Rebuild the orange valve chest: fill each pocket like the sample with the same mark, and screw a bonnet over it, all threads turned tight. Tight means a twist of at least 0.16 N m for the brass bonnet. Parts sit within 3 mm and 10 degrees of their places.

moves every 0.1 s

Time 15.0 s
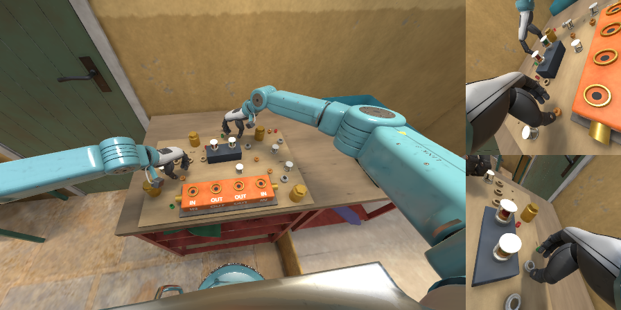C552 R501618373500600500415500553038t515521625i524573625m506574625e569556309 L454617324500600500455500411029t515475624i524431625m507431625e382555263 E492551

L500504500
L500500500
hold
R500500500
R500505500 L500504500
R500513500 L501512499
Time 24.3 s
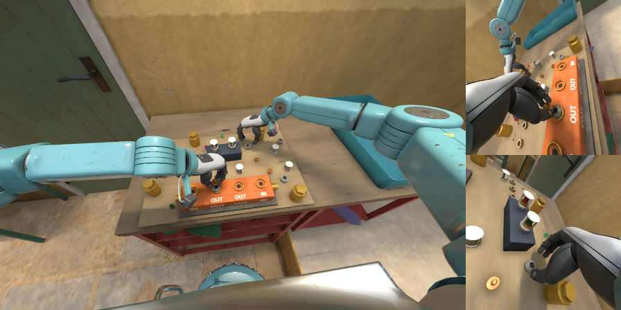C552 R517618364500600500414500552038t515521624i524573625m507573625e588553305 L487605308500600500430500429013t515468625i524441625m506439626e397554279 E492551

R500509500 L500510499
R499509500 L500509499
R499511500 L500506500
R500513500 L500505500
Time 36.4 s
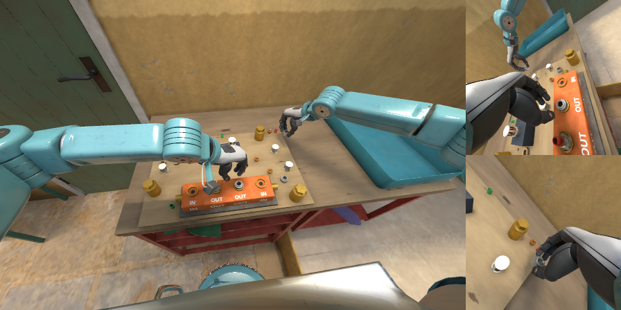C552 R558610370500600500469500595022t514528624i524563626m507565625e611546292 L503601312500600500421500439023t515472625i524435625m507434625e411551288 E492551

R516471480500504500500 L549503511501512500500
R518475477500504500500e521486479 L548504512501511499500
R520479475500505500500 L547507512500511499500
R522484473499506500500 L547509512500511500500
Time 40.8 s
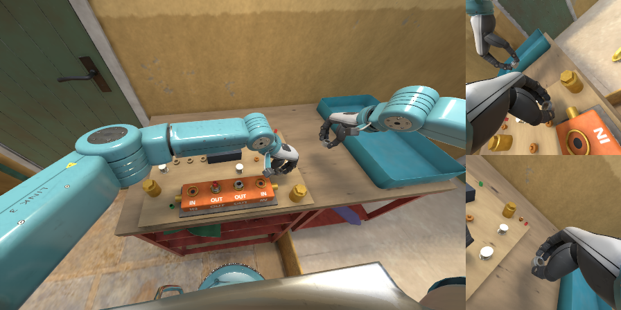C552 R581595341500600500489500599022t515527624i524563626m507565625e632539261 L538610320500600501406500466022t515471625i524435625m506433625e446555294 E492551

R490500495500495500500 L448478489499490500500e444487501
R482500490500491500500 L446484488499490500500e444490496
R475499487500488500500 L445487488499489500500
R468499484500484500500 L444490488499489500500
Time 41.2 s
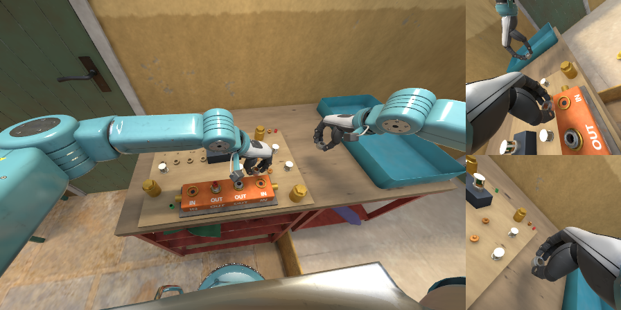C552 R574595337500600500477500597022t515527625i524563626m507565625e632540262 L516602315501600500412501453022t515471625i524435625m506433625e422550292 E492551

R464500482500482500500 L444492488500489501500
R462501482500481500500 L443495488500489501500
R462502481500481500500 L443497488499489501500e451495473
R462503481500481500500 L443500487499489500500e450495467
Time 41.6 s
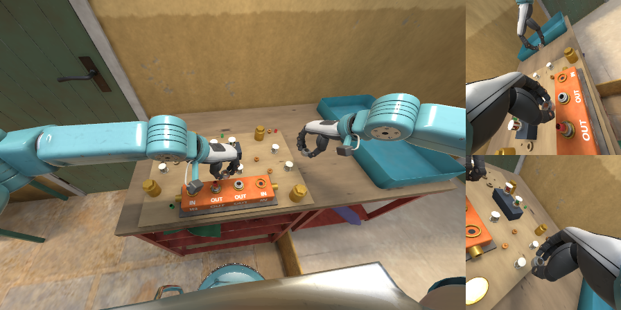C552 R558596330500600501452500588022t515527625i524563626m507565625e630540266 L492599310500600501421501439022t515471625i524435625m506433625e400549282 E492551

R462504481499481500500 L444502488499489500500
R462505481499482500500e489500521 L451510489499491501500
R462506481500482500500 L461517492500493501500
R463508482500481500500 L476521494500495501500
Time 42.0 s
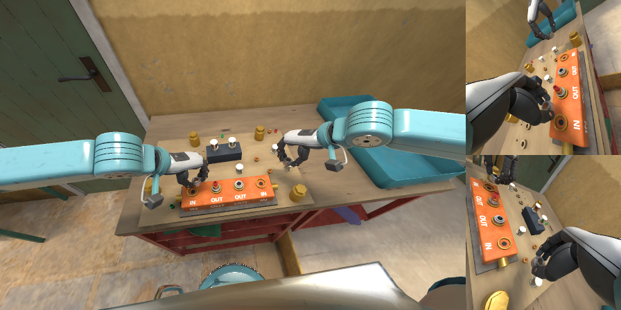C552 R542598322501600500430500572022t515527625i524563626m507565625e625541275 L471603306500600501430501429022t515471625i524435625m506433625e384550268 E492551

R463511482500481501500 L488519497
R466514483500483501500 L496512499
R470517485500485500500
R479517489500489500500
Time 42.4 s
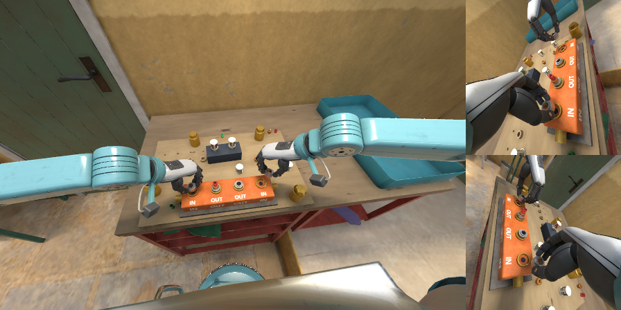C552 R528604314500600500414500552022t515527625i524563626m507565625e618545284 L468608305500600500431500427022t515471625i524435625m506433625e382553265 E492551

R487515494499494500500t500507499
R495510497500497500500
hold
R500500500500500501500
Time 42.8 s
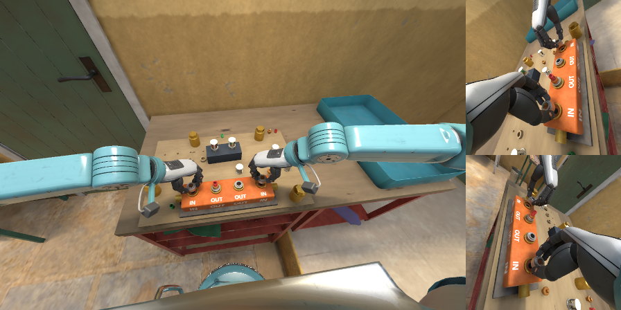C552 R524608313500600500411500546022t515527625i524563626m507565625e616547287 L468608305500600500431500427022t515471625i524435625m506433625e382553265 E492551

hold
hold
R500506499e499500501 L500506500
R500512499e497502502 L499512499
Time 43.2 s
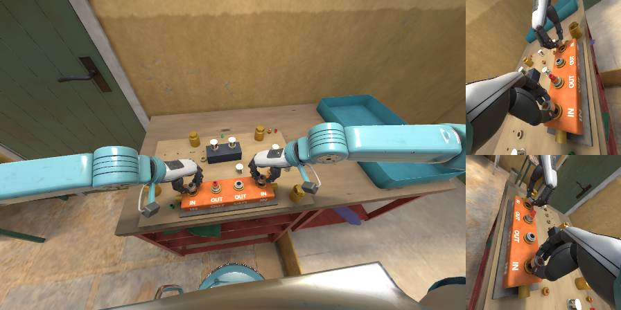C552 R524609313500600500411500546022t515527625i524563626m507565625e616547287 L468609305500600501431500427022t515471625i524435625m506433625e382553265 E492551

R500512500 L499512499
R499507500 L499508499
R500504500 L500504499
R500503500 L500503500
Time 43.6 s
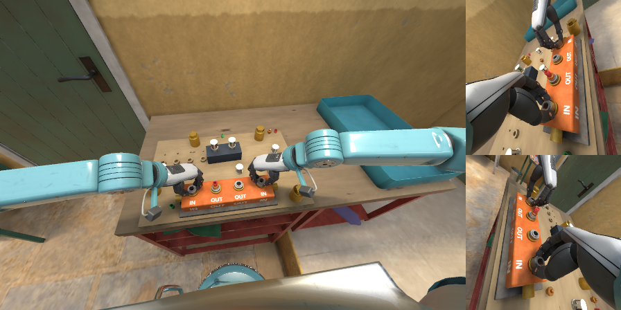C552 R524613312500600500411500546022t515527625i524563626m507565625e615548287 L468613305500600500431500427022t515471625i524435625m506433625e382555264 E492551

hold
hold
L500500500
hold
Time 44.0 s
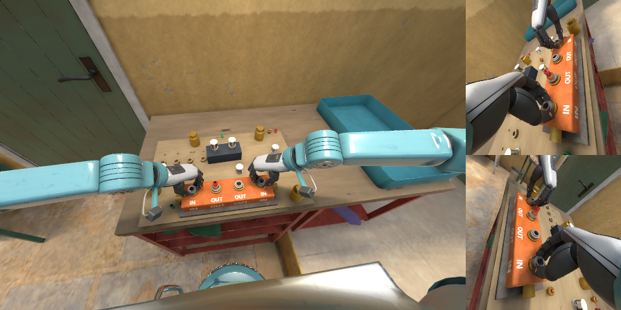C552 R524613312500600500411500546022t514527625i524563626m507564625e615548287 L468613305500600500431500427022t515471625i524435625m506433625e382555264 E492551

hold
Rt501504499i500498500m500499500 Lt501497499i499502499m500502499
Rt499500500i500499500m500499500 Lt500501500i500501500m500501500
Rt500499500i500501500m500501500 Li500499500m500499500
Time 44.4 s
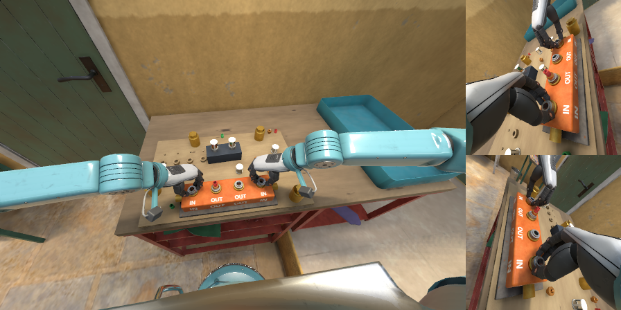C552 R524613312500600500411500546023t515526625i525563626m507564625e615548287 L468613305500600500431500427023t515472625i524435625m506434625e382555264 E492551

Rt500499500i500502500m500502500 Lt500501500i500498500m500498500
Rt500498500i500503500m500503500 Lt500502500i500497500m500497500
Rt500497500i500503500m500503500 Lt500503500i500497500m500497500
Rt500495499i499508499m500507500 Lt500506500i500495500m500495500
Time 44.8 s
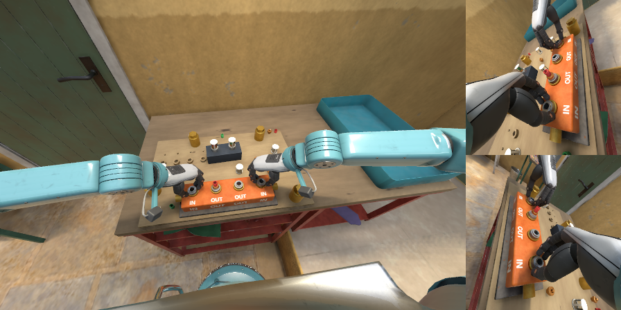C552 R524613313500600500411500546028t514524625i525566626m507567625e615549287 L468613305500600500431500427028t515474625i524432625m506431625e382555264 E492551

Rm500505500 Lm500497500
Rt501498499 Lt500503500
Rt501500500i500501500
R500497500 L500497500
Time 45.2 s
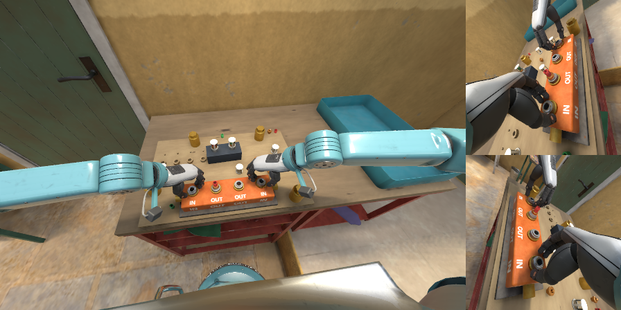C552 R524613313500600500411500546037t515521624i524573625m507572625e615549287 L468613305500600500431500427036t515479625i524428625m506428625e382555264 E492551

R500491500 L500491500
R502484505500502500500 L503483501
R504481515500504500500 L509475503500502500500
R507483527500507500500 L521474508500505500500t500497500i500501500e513485521
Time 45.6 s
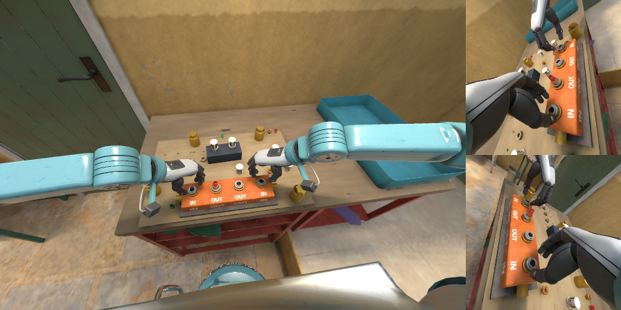C552 R525607315500600500413500549037t515521624i524572625m507572625e616546287 L469606305500600501431500428036t515479625i524428625m506428625e383552266 E492551

R511488540500510500500 L534480514499508500500t500493499i499503500m500502500e525487531
R513493548500512500500 L543488517499510500500t500497500i500502500e534493535
R514495550500513500500 L547494518500511499500t500497499i500501500m500501500e538498533
R513497550500513500500 L547499518500511499500t500501500i500501500m500502500
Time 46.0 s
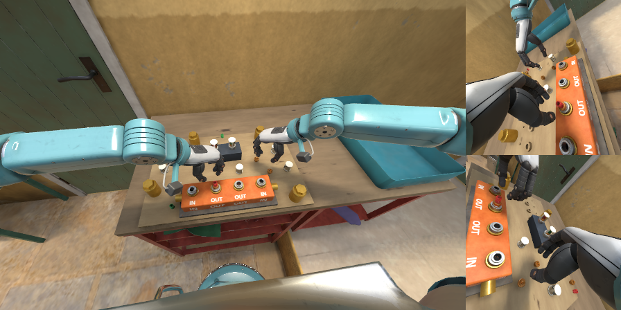C552 R530604334500600500422500562037t515521624i524572625m507572625e614544289 L486601312500600500421500438030t515474624i524430625m506429625e396549280 E492551

R513498550500513500500 L547502518500510500500
R514500550500513500500 L547504518501510500500
R514501550501513500500 L547505518501511499500t500501500
R514503550501513499500e483499514 L547507518500511499500t500504500i500497500m500497500
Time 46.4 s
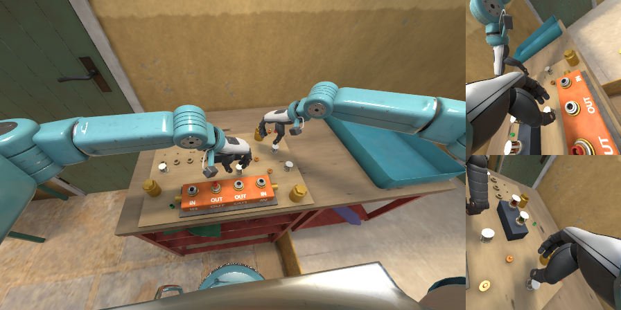C552 R536603355500600499435500576037t515521624i524572625m507572625e609544294 L506602319500600500413500451029t515475624i524431625m506431625e414550290 E492551

R513506549501513499500e480500515 L546509518500511499500
R513509549501513500500t500501500e477504516 L545512518501510500500t500499500i500501500m500501500
R513514548500513500500t500505500i500498500m500498500 L544516518501510500500t500498500i500502500m500502500
R512518544501512500500t500502500 L541520516501509500500
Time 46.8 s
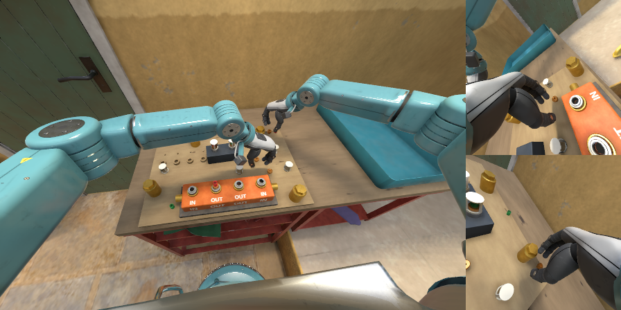C552 R541607376500600499451501587035t515522624i524572625m507572625e599546301 L525607327499600499406499465031t515476624i524430625m506430625e436553294 E492551

R510522538501510500500t500502500i500499500m500499500 L535522514501508499500
R507523527501507500500t500506499i500497500m500497500 L525522510501506499500
R504520515501504499500t500501500i500499500m499500500 L514520506
R502514507501502499500t500504499i500498499m500498499 L506514503500501500500
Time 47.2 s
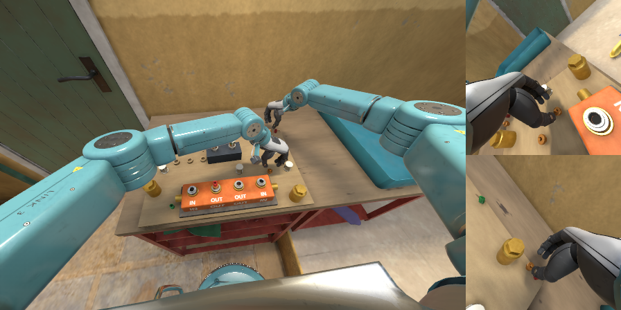C552 R545616388500600499460501592028t515527624i524569625m506569625e589551305 L537616331500600500404500474030t515476624i524431625m506431625e451559292 E492551

R500507502t500497500i500500501m500500501
Ri500500501
Rm500500501
R500500500
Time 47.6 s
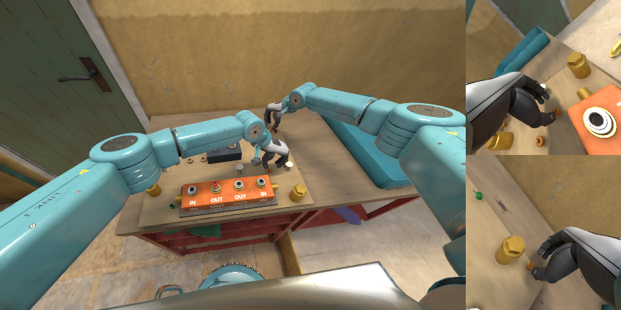C552 R545618388500600500461500592030t515525624i524569626m507569626e588552305 L537617331500600499403500474030t515476624i524431625m506431625e452560292 E492551

R500501500 L500502500
R500508500 L499509499
R500516500 L499516498
R500519500 L500519499
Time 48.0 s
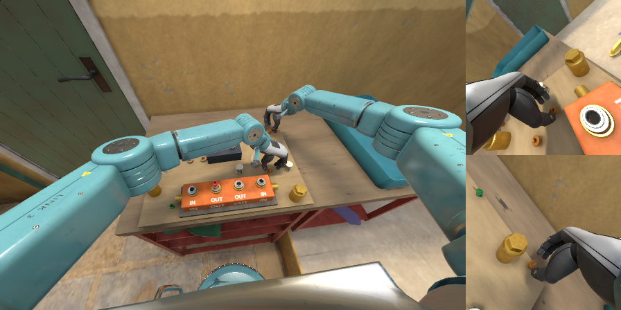C552 R545621388500600500461500592030t515524624i524569626m507569626e587554305 L537621331500600499403500474030t515476624i524431625m506431625e452562291 E492551

R500516500 L500516500e503505498
R500511500 L500511500
R500506500 L500506500
hold
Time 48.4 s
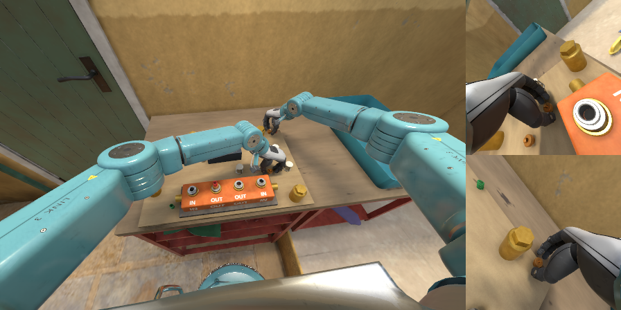C552 R545626388500600500461500592030t515524624i524569626m507569626e586557305 L537626331500600499403500474030t515476624i524431625m506431625e453563290 E492551

R500501500
Rt500502500i500495499m500496499 Lt500498500i500503500m500502500
Rt500504500i500493499m500494499 Lt500496500i500505500m500504500
Rm500494500 Lt500496500i500505500m500504500
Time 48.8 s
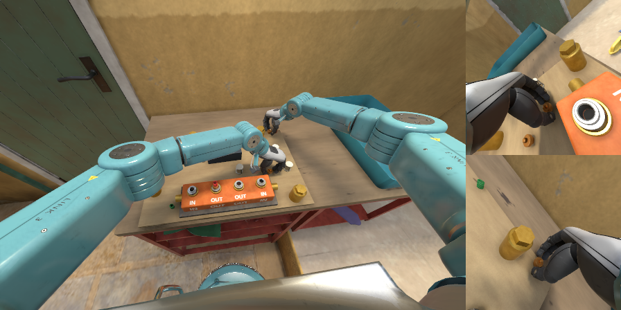C552 R545626388500600500461500592025t515526624i524565625m506566625e586557305 L537626331500600500403500474026t515474624i524433625m506433625e453564290 E492551

Rt500503500i500496500m500495500 Lt500496500i500505500m500504500
Rt500503500i500496500m500495500 Lt500496500i500505500m500504500
Ri500496500m500495500 Lt500496500i500505500m500504500
Rt500503500i500496500m500495500 Lt500496500i500505500m500504500
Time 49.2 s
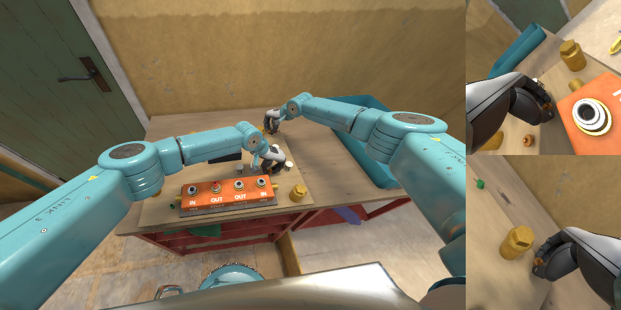C552 R545626388500600500461500592016t515529624i524560625m507560625e586557305 L537626331500600500403500474016t515470624i524439626m506437625e453564290 E492551

Rt500499500i500499500m500499500 Lt500501500i500506500m500505500
Rt500504499m500499499 Lt500497499i500502499m500501499
Rt500507498i499498499m500498498 Lt501492498i499502499m500501499
R500499500 L500499500
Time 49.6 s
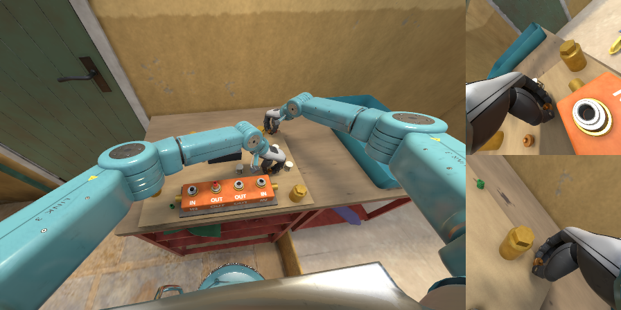C552 R545626388500600500461500592015t515529624i524559625m507559625e586557305 L537626331500600500403500474014t515469624i524442626m506439625e453564290 E492551

R500494500t500507499i499497499m500496499 L500494500i499503499m500503499
R500486500 L500486500
R499475497500499500500t501506499i500497499e510483500 L497476499501499500500
R498466492500498500500 L491468496500498500500
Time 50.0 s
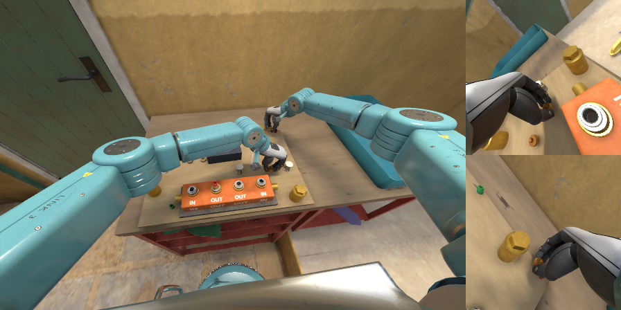C552 R545620388500600500460500592014t515530624i524559625m507559626e588553305 L536620331500600500404500474014t516468624i524441626m506439625e451561291 E492551

R495464480500495500500 L479465492500496500500
R491468467500491500500 L469467488500493500500
R488476457500489500500 L461472485500491500500
R487484452499488500500 L457478484499490500500e450482498
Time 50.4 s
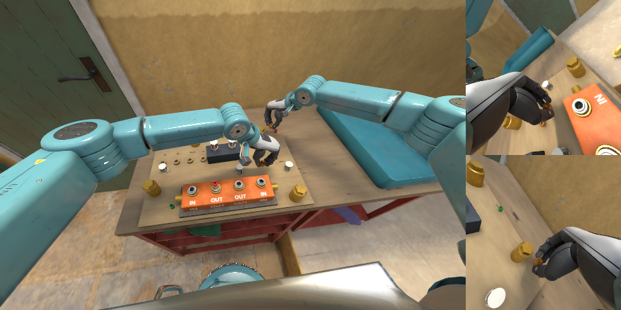C552 R541607376501600501451500587014t516530624i524559625m507558626e600546300 L525607326500600501406501465014t516468624i524441626m506439625e434553294 E492551

R487492450499487501500 L455483483499490500500
R487496449499486501500 L454486482499489500500
R486499448499486500500e519496486 L453489482499489500500
R486500448499486500500e515496488 L452492482499489501500
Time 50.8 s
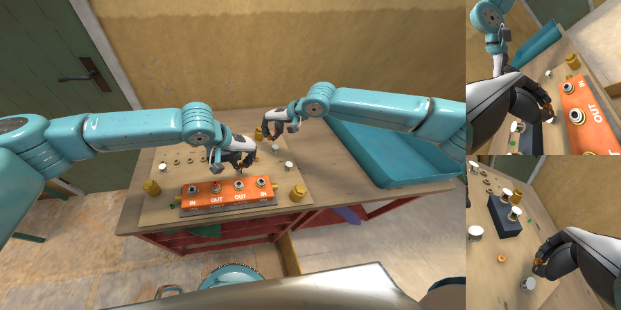C552 R536605354500600500435500576014t516530624i524559625m507558626e609544294 L505600319501600500413501450013t516468624i524441626m506439625e413548290 E492551

R486501449499486500500e514497488 L452495482500489501500
R486501449500487500500 L452497482500489500500
R486501449500487500500 L452500482499489500500
R486501450499487500500 L453502482499489501500
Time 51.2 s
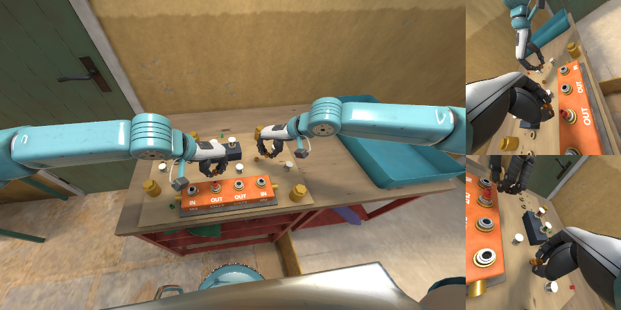C552 R530605333500600501422500562014t516530624i524559625m507558626e614544289 L485599311501600501422501437013t516468624i524441626m506439625e395548279 E492551

R487500453499487500500 L457507484499490501500e466499469
R489500458499489500500 L463511486499492500500
R492500468499492500500 L475513491500495500500
R494500479499494500500 L486513495500497501500
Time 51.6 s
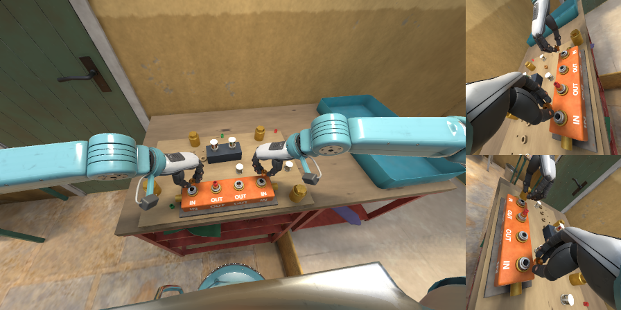C552 R525605315500600500413500549014t516530624i524559625m507558626e616545287 L470603306501600500431501428013t516468624i524441626m506439625e383549267 E492551

R497500490 L495509498
hold
hold
L500500500
hold
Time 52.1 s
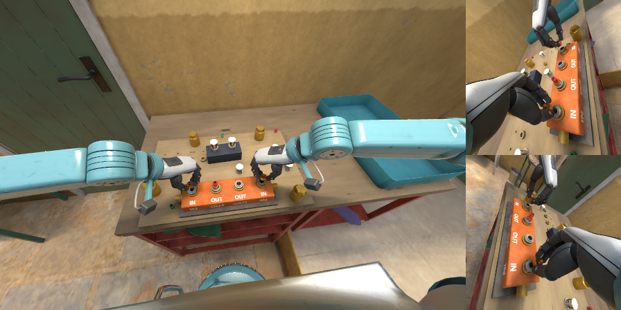C552 R525605313500600500412500547014t516530624i524559625m507558626e616545287 L468605305500600500431500427013t516468624i524441626m506439625e382550265 E492551

R500503501 L500503500
R499508501 L500508499t499494499
R499511501 L500510499
R499509501 L500509499
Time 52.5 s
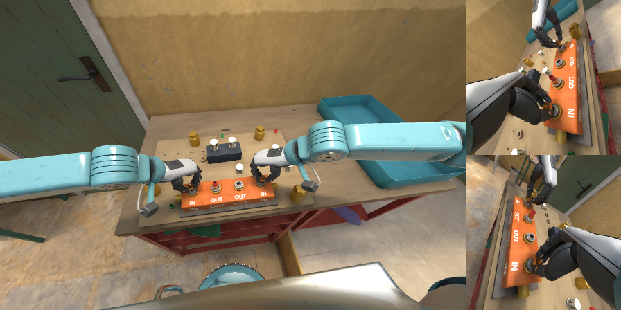C552 R524608313500600500412500547014t516530624i524559625m507558626e616546287 L468608305500600500431500427014t515469625i524441626m506439625e382551265 E492551

R500506500 L500507500
R500505500 L500505500
R500505500 L500504500
R500504500 L500504500
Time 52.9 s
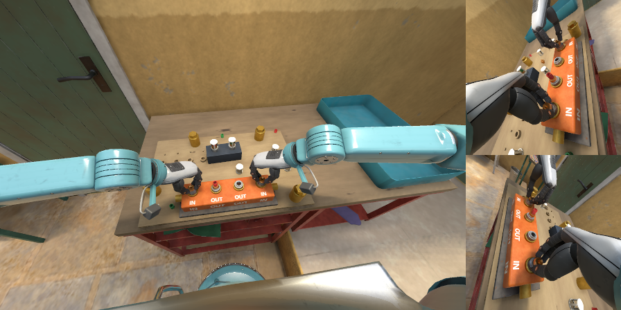C552 R524610313500600500412500547014t516530624i524559625m507558626e615548287 L468610305500600500431500427014t515469625i524441626m506439625e382553265 E492551

R500503500 L500503500
hold
Lt501493498
hold
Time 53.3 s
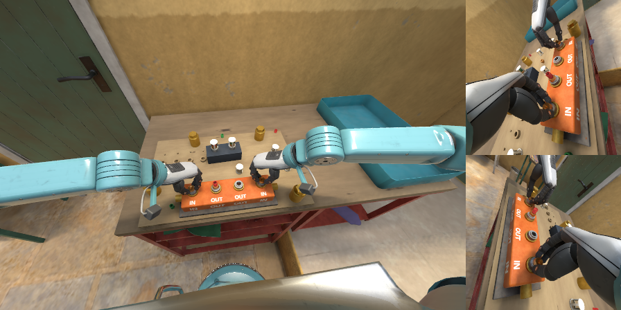C552 R524611313500600500412500547014t516530624i524559625m507558626e615548287 L468611305500600500431500427013t515468625i524441626m506439625e382553265 E492551

hold
Rt500503499i500499500m500498499 Lt500497499i500502499m500502499
Rt500501500i500499500m500499500 Lt499500500i500501500m500501500
Rt500499500i500501500m500501500 Lt500501500i500499500m500499500
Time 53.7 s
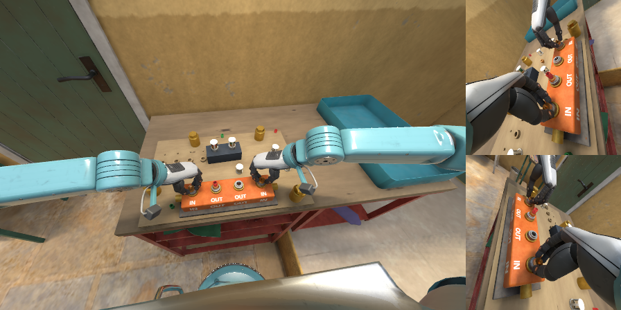C552 R524611313500600500412500547016t516529624i524559625m507559626e615548287 L468611305500600500431500427015t515470625i524441626m506438625e382553265 E492551

Rt500498500i500502500m500502500 Lt500501500i500498500m500498500
Rt500498500i500503500m500503500 Lt500502500i500497500m500497500
Rt500497500i500503500m500503500 Lt500503500i500497500m500497500
Rt500496500i500507500m500508500 Lt500505500i500492500m500495500
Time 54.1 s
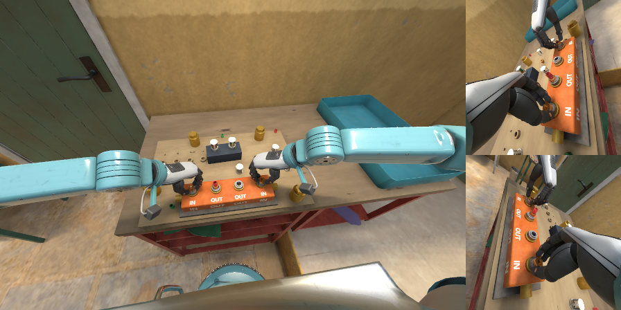C552 R524611313500600500412500547022t515526624i524563625m507562626e615548287 L468611305500600500431500427021t514472625i524438626m506435625e382553265 E492551

Rt500498500
Lt501502500
hold
R500497500 L500497500
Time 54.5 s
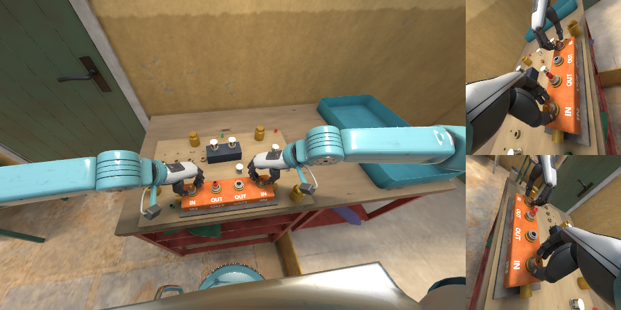C552 R524611313500600500412500547029t515525624i524568625m507568626e615548287 L468611304500600500431500427029t515475625i524431626m506432625e382553265 E492551

R500490500 L500492500
R503482501500501500500 L502485502
R509475504500504500500e509485493 L507480505
R518475509500509500500t500496500i500505500m499505500e514483487 L517483512500501500500
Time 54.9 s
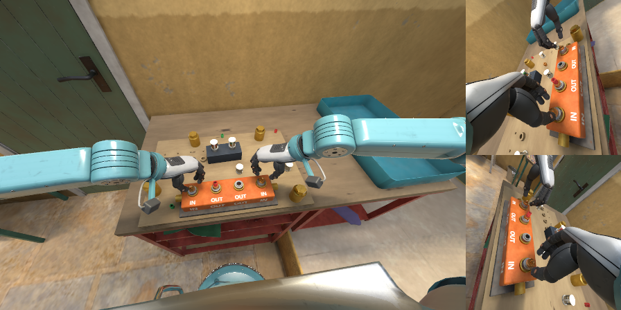C552 R527602314500600500414500550029t515525624i524568625m507569626e617544286 L470604306500600500431500427029t515475625i524431626m506432625e383551266 E492551

R528481514500514500500 L529491521500502500500
R534488516500517500500t500496500 L536498526500502500500e533499533
R536492518500518500500 L539500528500502500500e536499532
R536493518500517500500 L539501528500503500500e537500528
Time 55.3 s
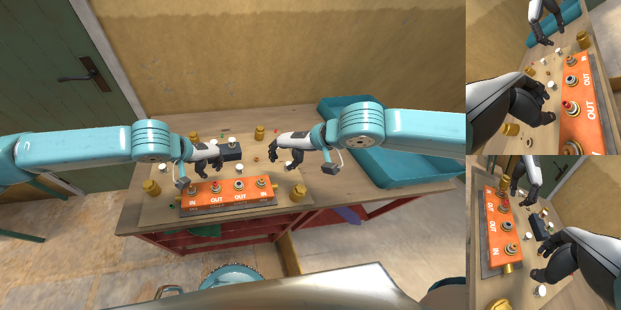C552 R541597321500600500428500570038t515521624i524573625m506573626e624541277 L485603317500600500429499430029t515475625i524431626m506432625e395550279 E492551

R536495517500517500500 L538501527500503499500e538502524
R536497517500518500500 L538503527501503499500e538503521
R535497518500518500500 L538505528501502500500
R535497518500518499500 L538506528501502500500
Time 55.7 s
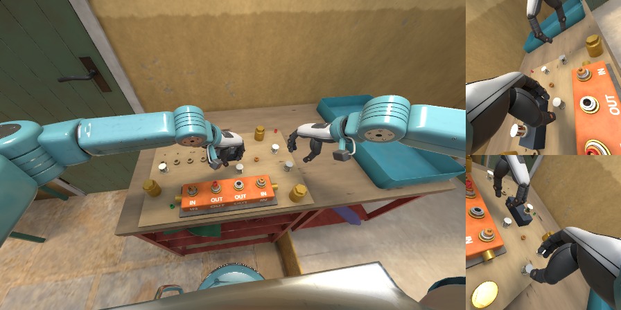C552 R556596329499600500448500586038t515520624i524573625m506573626e629540268 L501605329500600500426500432029t515475625i524431626m506432625e412551289 E492551

R536498517500518499500 L538507527500502500500
R536500517500517500500 L537510527500503500500t500501500m500499500
R536500517501517500500 L537513526501503499500
R534500517501517500500 L534516524501502499500
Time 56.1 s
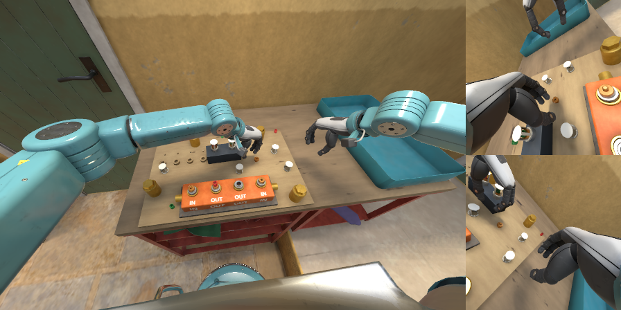C552 R571596336500600500472500596038t515520624i524573625m506573626e631540263 L517609340500600499424500436030t515476625i524431626m506431625e431553293 E492551

R531500515500516500500 L529519521501502500500
R525500512500513499500 L521519516
R518500509500509499500 L512518510
R510500505500505500500 L505513505
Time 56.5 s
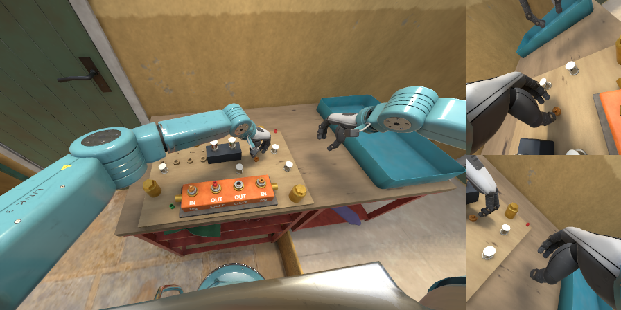C552 R581596341500600500489500599038t515520624i524573625m506573626e632540262 L525617346500600500423499437030t515476625i524431626m506431625e445557293 E492551

R505500502
hold
R500500500
hold
L500502500
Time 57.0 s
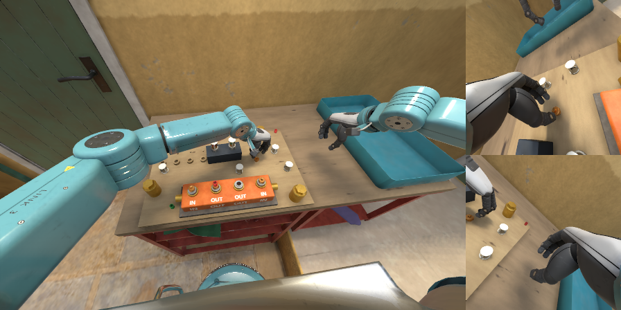C552 R582596341500600500489500599038t515520624i524573625m506573626e632540261 L525617346500600500423500437030t515476625i524431626m506431625e446558293 E492551

L500509500e501501500
L501516499
L501518499
L500516499
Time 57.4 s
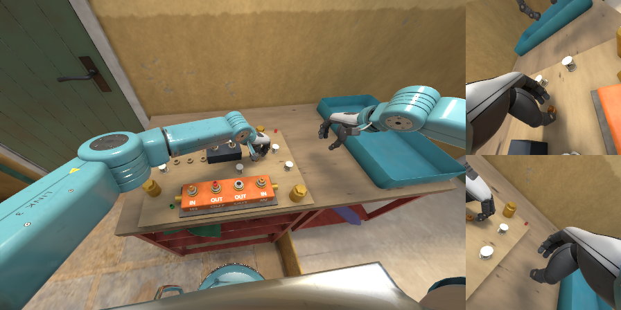C552 R581595341500600500489500599038t515520624i524573625m506573626e632540261 L526623345500600500423500437030t515476625i524431626m506431625e447560292 E492551

L499511500
L500507500
hold
hold
